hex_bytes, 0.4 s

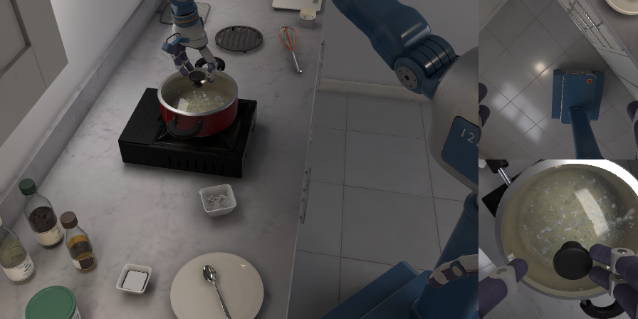R -102 678 1003, 12 99 6, -81 6 59, 57, tips 0 -38 145, 12 37 146, -12 37 146. L 277 491 241, 0 100 0, -56 0 83, 126, tips 0 75 145, 12 -74 147, -12 -74 147. Camera 935, 0 70 71, 100 0 0

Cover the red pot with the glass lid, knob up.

A2E5027128027D57FB8AB800800800800800800800800800800800800800800800000800800800800800800800800800
